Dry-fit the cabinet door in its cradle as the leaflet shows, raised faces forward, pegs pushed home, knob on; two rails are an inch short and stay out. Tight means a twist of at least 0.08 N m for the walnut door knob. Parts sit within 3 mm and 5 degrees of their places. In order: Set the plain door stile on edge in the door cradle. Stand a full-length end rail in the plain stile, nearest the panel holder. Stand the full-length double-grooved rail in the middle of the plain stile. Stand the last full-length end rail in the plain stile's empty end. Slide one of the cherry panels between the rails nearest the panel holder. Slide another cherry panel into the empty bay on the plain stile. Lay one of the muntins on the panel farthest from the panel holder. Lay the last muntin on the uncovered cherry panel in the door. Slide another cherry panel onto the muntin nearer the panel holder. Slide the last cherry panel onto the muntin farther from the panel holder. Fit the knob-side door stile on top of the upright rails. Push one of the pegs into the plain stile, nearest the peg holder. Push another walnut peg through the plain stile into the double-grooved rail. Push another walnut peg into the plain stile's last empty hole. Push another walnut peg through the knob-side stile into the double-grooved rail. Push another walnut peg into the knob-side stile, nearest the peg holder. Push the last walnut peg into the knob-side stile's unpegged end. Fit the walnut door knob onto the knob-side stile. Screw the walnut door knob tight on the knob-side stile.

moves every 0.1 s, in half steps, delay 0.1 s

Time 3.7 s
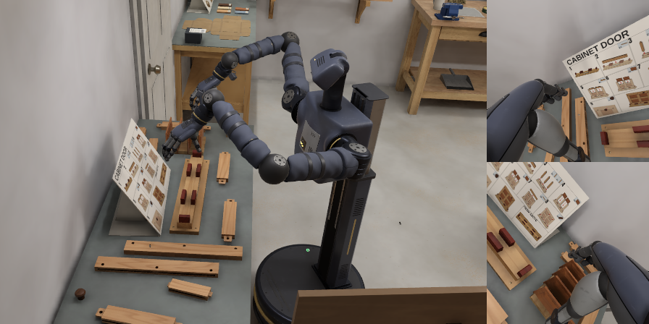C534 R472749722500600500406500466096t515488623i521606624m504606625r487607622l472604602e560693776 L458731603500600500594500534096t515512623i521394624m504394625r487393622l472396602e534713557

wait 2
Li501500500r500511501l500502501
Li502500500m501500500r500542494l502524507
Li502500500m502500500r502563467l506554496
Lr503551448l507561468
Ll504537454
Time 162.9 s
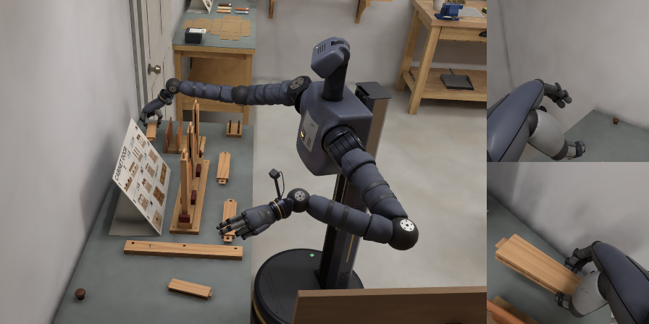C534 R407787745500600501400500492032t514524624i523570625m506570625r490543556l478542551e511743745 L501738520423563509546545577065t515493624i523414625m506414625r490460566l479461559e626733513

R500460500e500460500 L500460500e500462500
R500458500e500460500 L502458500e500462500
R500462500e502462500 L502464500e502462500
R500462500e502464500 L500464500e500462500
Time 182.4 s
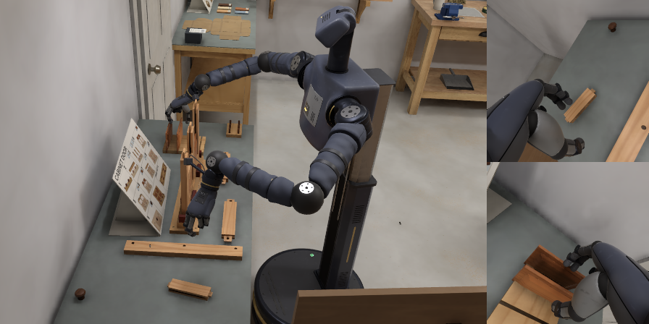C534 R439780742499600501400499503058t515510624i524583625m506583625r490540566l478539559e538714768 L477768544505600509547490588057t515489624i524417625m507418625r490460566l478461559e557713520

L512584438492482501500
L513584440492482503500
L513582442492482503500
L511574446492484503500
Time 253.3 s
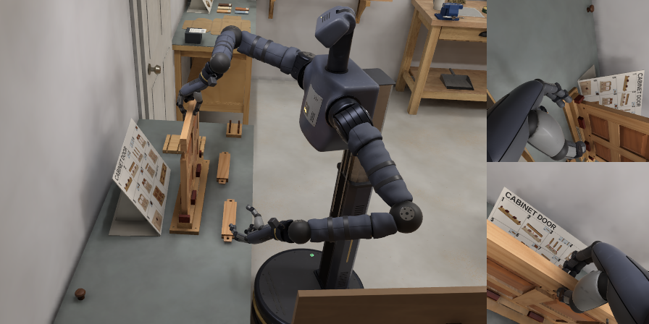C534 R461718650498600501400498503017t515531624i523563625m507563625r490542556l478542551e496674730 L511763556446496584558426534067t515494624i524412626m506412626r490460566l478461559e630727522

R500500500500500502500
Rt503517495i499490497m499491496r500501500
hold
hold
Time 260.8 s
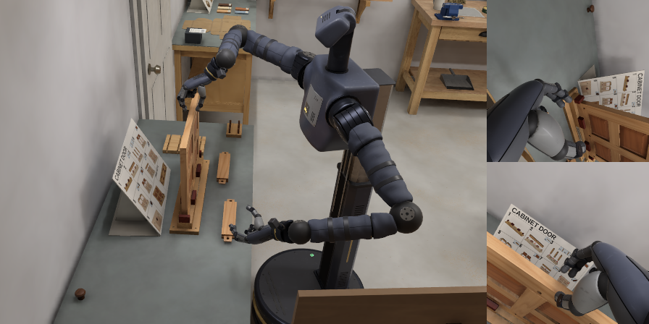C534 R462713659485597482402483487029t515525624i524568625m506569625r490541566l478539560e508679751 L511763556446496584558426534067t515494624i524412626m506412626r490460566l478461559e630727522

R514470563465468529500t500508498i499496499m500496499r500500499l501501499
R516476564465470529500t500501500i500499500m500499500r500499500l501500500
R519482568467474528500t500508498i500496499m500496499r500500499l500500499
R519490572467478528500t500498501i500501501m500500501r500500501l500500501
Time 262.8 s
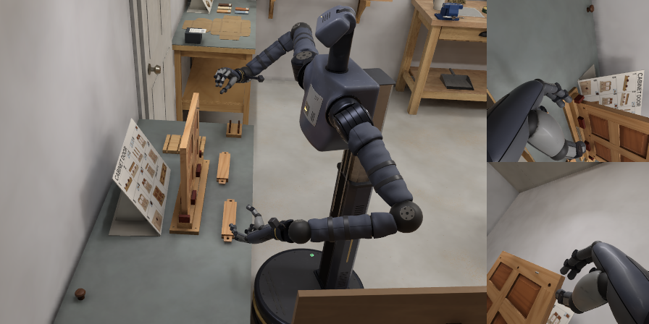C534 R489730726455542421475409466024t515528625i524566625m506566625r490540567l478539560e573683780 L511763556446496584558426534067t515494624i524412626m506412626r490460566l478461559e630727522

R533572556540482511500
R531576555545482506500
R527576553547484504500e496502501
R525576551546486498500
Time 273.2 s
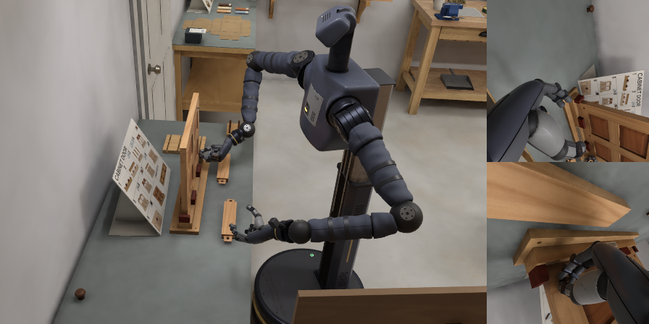C534 R469794697400504501502571430000t515540624i524556625m506552625r490543556l478542551e525711762 L511763556446496584559427534067t515494624i524412626m506412626r490460566l478461559e630727522

Rt503509497i498492497m501500500
Rt503511497i498491497m500499500
R498500500
Rt503510496
hold
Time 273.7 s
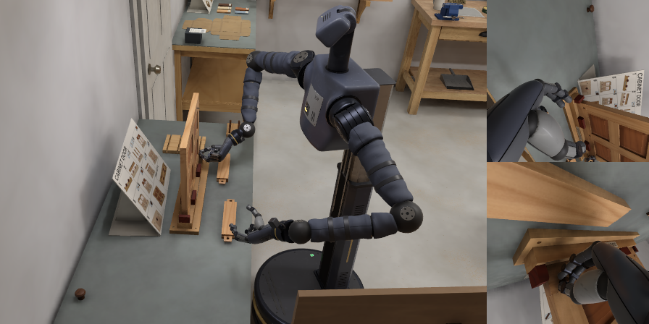C534 R469794697400504502502571430000t516541624i525556626m506552625r490543556l478542551e525711762 L511763556446496584559427534067t515494624i524412626m506412626r490460566l478461559e630727523

Rt501511496i498494498m500496498
R500500500
hold
hold
hold
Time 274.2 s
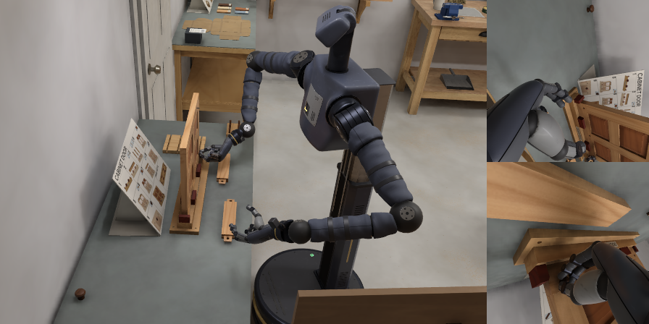C534 R469794697400504502502571430000t515541624i524556626m506551624r490543556l478542551e525711762 L511763556446496584558426534067t515494624i524412626m506412626r490460566l478461559e630727522

Rt501510496i498494498m500498498
Rt501503498i499498499m500502499r500499502l500500501
Rt500493500i500505500m500510501r500498506l500499503
Rt500487500i500509499m500515501r500497507l501498505
Rt500486501i499510500m500515502r500499507
Rt500491501i499506500l500500502
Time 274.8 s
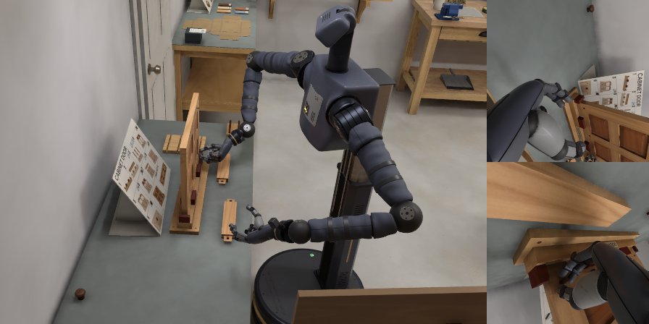C534 R469794697400504502502571430019t515530624i524564625m506565625r490540563l479540556e525711762 L511763556446496584558426534067t515494624i524412626m506412626r490460566l478461559e630727522

Rt500497500i500502500m500502500r500500502l500500502
Rr500500502
Rl500500502
hold
R504500501
R525498503500502498500
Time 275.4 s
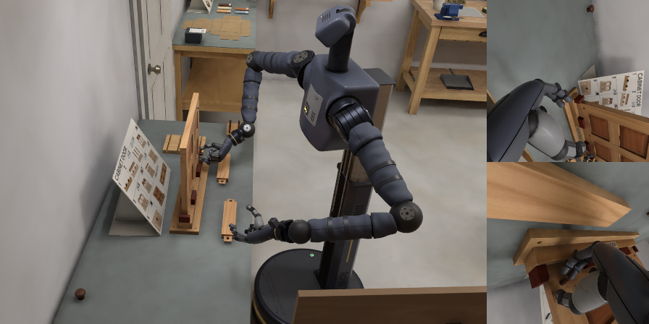C534 R469794697400504502502571430024t515527624i524566625m506567625r490540566l478540558e525711762 L511763556446496584558426534067t515494624i524412626m506412626r490460566l478461559e630727522

R546494510499508496500l501499501
R554486529503520490500
R556480547504530485500
R560480559502540482500
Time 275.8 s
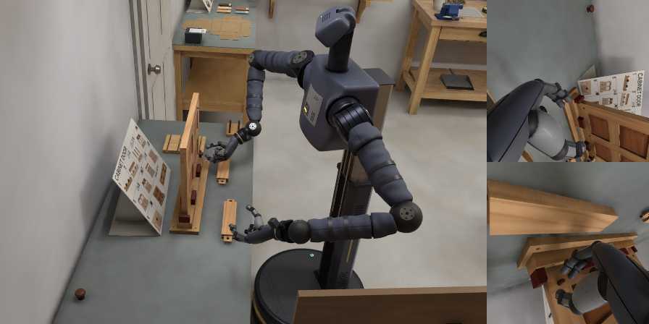C534 R479792702401510512499572430024t515527624i524566625m506567625r490540566l479539559e530709766 L511763556446496584558426534067t515494624i524412626m506412626r490460566l478461559e630727523

R561484567499546478500
R553492566493550479500
R542500563490552481500
R534506560484550482500
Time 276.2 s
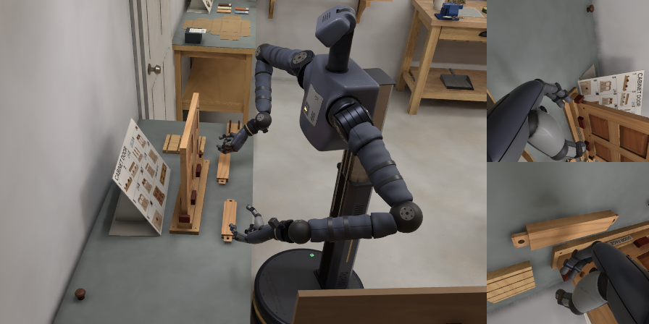C534 R491790718414526545486571431024t515527624i524566625m506567625r490540566l479539559e537704771 L511763556446496584559427534067t515494624i524412626m506412626r490460566l478461559e630727523

R526510559478548483500
R521512556474548483500
R519514554472546485500
R515514555468544488500
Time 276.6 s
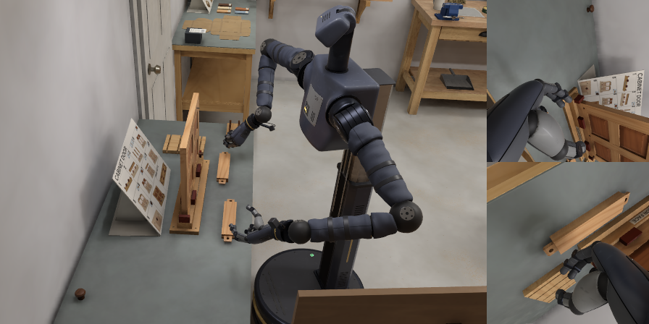C534 R498793731440546565469562428024t515527624i524566625m506567625r490540566l479539559e543698774 L511763556446496584559426534067t515494624i524412626m506412626r490460566l478461559e630727523

R515512557466542486500
R517508558464540486500
R518504560462540489500
R520500564460540489500e562456514
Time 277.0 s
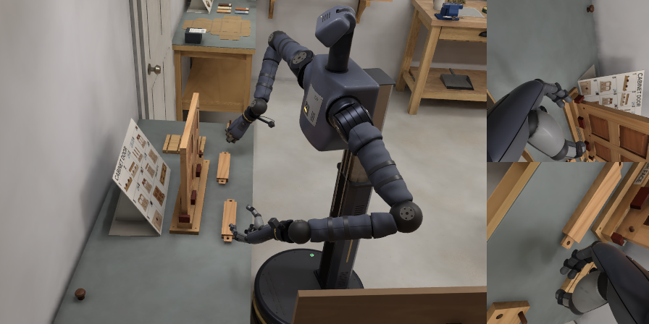C534 R503796744467568565450547427024t515527624i524566625m506567625r490540566l479539559e553689778 L511763556446496584558426534067t515494624i524412626m506412626r490460566l478461559e630727523

R520498564461538491500
R518496560463534493500
R515496555467530494500
R509496543473524495500
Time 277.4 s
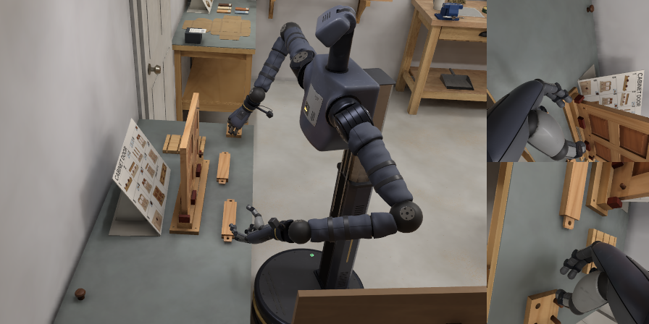C534 R508796757489587549433530432024t515527624i524566625m506567625r490540566l479539559e565681779 L511763556446496584559427534067t515494624i524412626m506412626r490460566l478461559e630727523

R506498533479518497500
R506498533479518497500
R505498540476522499500
R505500552470530502500
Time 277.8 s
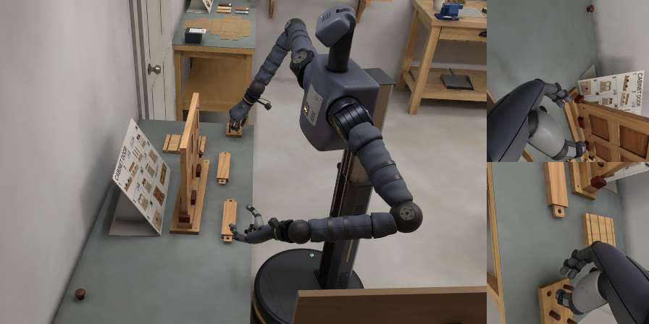C534 R509796765498594533423520439024t515527624i524566625m506567625r490540566l479539559e567677779 L511763556446496584558426534067t515494624i524412626m506412626r490460566l478461559e630727523

R502500562466534502500
R498502563466534504500
R495504555470532504500
R493504541478526505500
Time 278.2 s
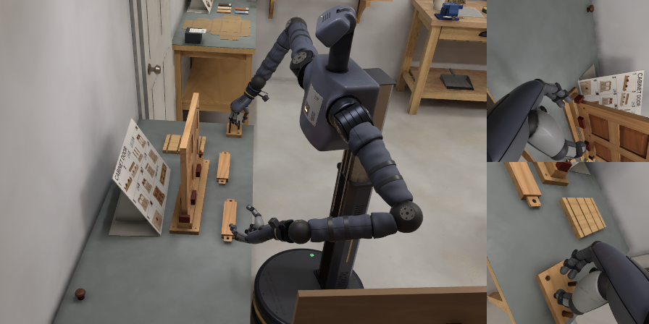C534 R509797777501600509410505457024t515527624i524566625m506567625r490540566l479539559e566679779 L511763556446496584559427534067t515494624i524412626m506412626r490460566l478461559e630727523

R498502529486516504500
R500500514494508501500
hold
hold
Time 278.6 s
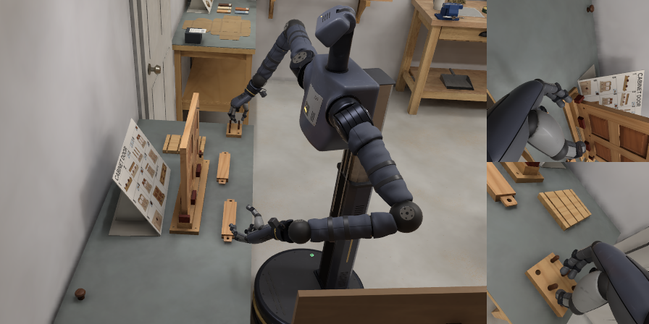C534 R509797782500600500406500467024t515527624i524566625m506567625r490540566l479539559e565680779 L511763556446496584558426534067t515494624i524412626m506412626r490460566l478461559e630727522

R500504498
R502520498
R504538498
R502538500
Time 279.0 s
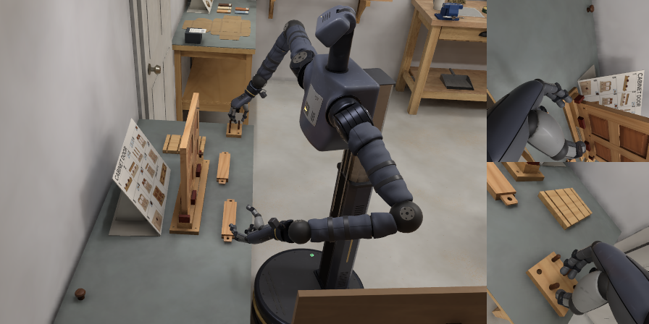C534 R509800781501600500406500467024t515527624i524566625m506567625r490540566l479539559e564683779 L511763556446496584558426534067t515494624i524412626m506412626r490460566l478461559e630727522

R500528500
R500514500500500502500
hold
hold
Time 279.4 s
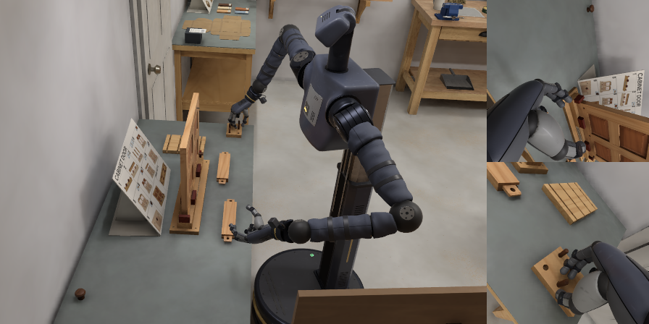C534 R509805782500600500406500467024t515527624i524566625m506567625r490540566l479539559e561686779 L511763556446496584558426534067t515494624i524412626m506412626r490460566l478461559e630727522

hold
hold
hold
Rt500504500i500496500m500495500
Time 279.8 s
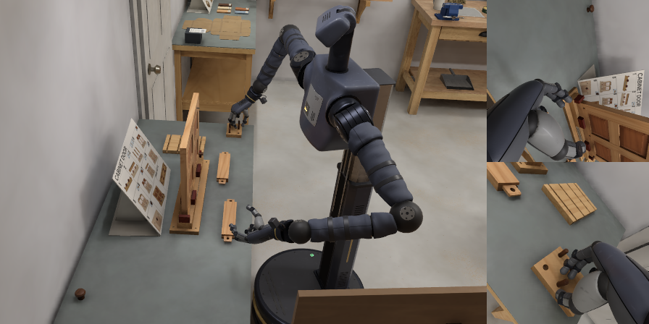C534 R509805782500600500406500467024t515527624i524566625m506567625r490540566l479539559e561686779 L511763556446496584558426534067t515494624i524412626m506412626r490460566l478461559e630727522

hold
Ri500496500m500495500
Rt500503500i500495500m500495500
Rt500503500m500495500
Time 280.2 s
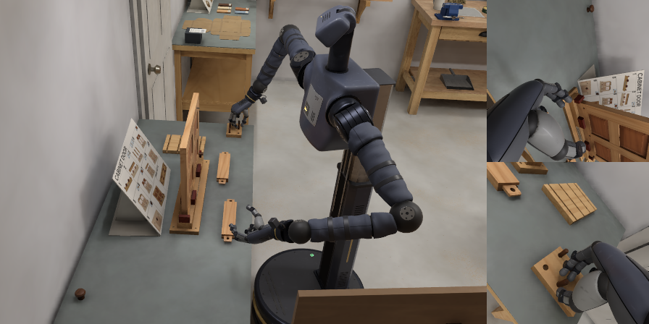C534 R509805781500600500406500467016t515531624i524562625m506561625r490540566l479539559e561686779 L511763556446496584558426534067t515494624i524412626m506412626r490460566l478461559e630727523

Rt500503500i500495500m500495500
Rt500503500i500495500m500495500
Rt500503500i500495500m500495500
Rt499503500i500495500m500495500
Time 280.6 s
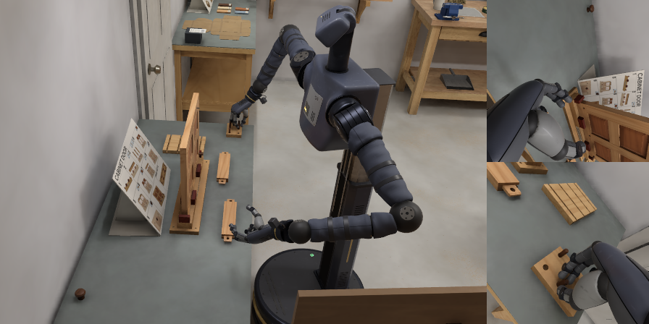C534 R509805782500600500406500467006t516535624i524556625m506555625r490540566l479539559e561686779 L511763556446496584558426534067t515494624i524412626m506412626r490460566l478461559e630727523

Rt499504500i500495500
Rt500503499i499499499m500499499r500500499
Rt501507497i498498498m500497497r500500498l500500498
Rt502511496i498496498m500495497r500500497
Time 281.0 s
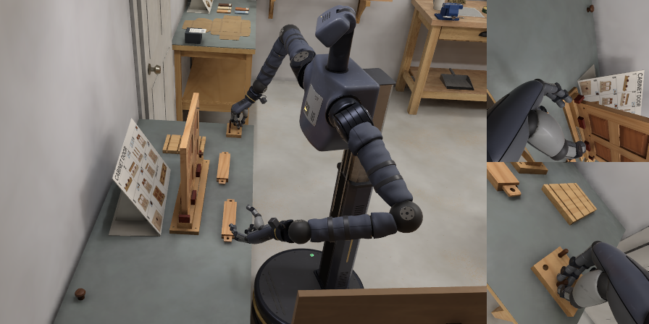C534 R509805782500600500406500467002t515536624i524553626m506553626r490540566l479539559e561686779 L511763556446496584558426534067t515494624i524412626m506412626r490460566l478461559e630727523

Rt501510497i499495498r500500497l501500497
Ri499494498r500500497
Ri498493498r500500497l501501497
Ri498494498r500500497
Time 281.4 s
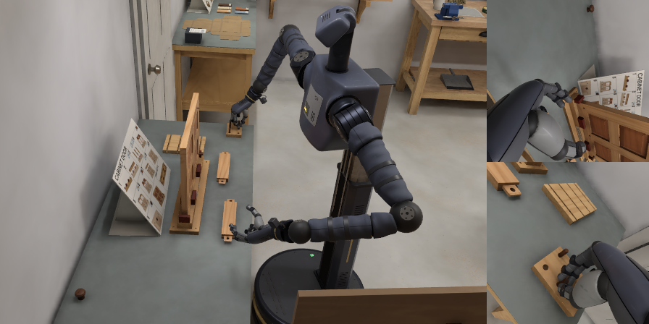C534 R509805782500600500406500467000t516538624i524554625m506552625r490540562l479539556e561686779 L511763556446496584558426534067t515494624i524412626m506412626r490460566l478461559e630727523

Rr500500497l500500498
Rr500500497l500500498
R500492500
R500476500
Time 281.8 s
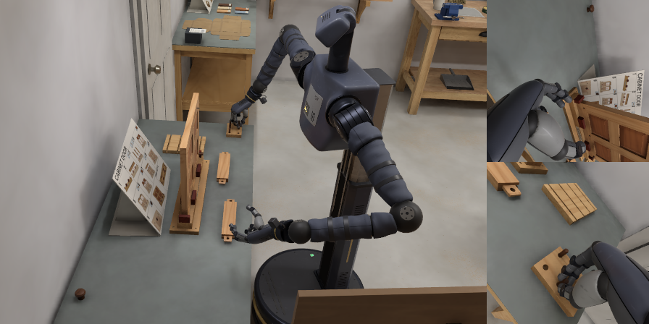C534 R509805781500600500406500466000t516537624i523554626m506552625r490540559l479540553e562685779 L511763556446496584558426534067t515494624i524412626m506412626r490460566l478461559e630727523

R502464498502498500500r500501498l500501499
R501460494504496499500
R496468480506490501500
R491482463510480503500r499501499l500501499
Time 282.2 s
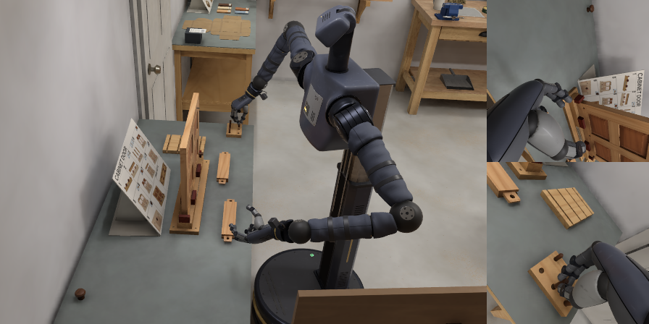C534 R509797781500600502407500464000t516537624i523554626m506552625r490541557l479541552e567679779 L511763556446496584559427534067t515494624i524412626m506412626r490460566l478461559e630727523

R487492443517468504500
R487492427525458505500
R483492415527454507500t500509497r500502499
R483492409529452508500
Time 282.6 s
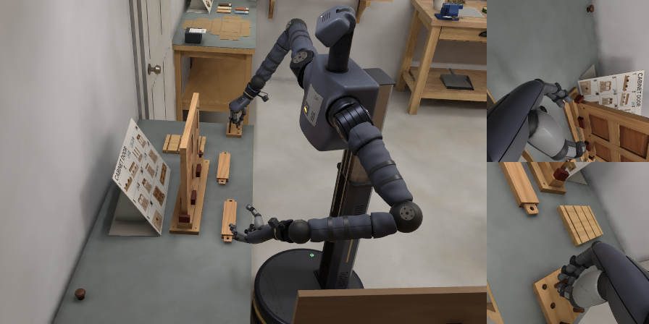C534 R506795767494598517419505441000t516537624i523554626m506552625r490542556l478542551e568679779 L511763556446496584558426534067t515494624i524412626m506412626r490460566l478461559e630727523

R480496404530450510500
R476498402528450513500
R474498403526452515500
R473500401526452517500
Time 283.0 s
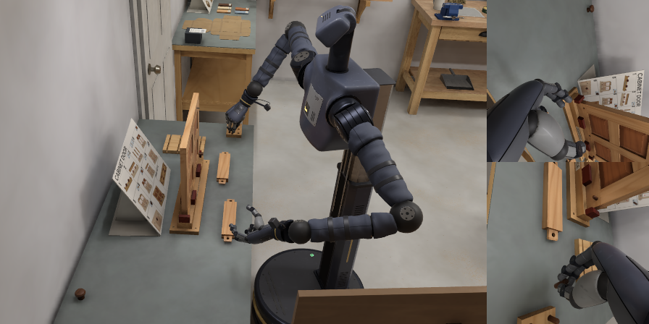C534 R501794747476591532445514417000t516537624i523554626m506552625r490543556l478542551e564684779 L511763556446496584558426534067t515494624i524412626m506412626r490460566l478461559e630727522

R476502406522456517500
R480502420518462518500
R484504436514468514500
R490504451509476511500
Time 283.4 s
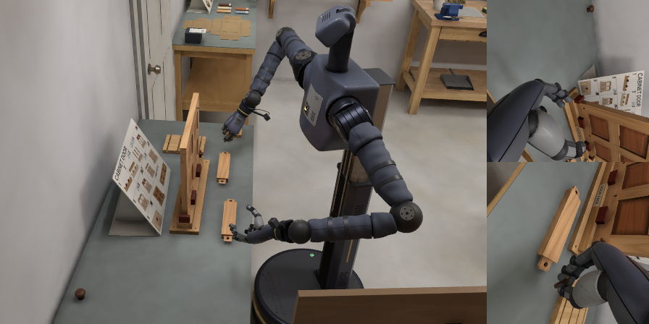C534 R495794728453581535471524407000t516537624i523554626m506552625r490543556l478542551e553690778 L511763556446496584558426534067t515494624i524412626m506412626r490460566l478461559e630727522

R494504454509476511500
R493504444512472515500
R491506431514464518500
R494508420517458524500
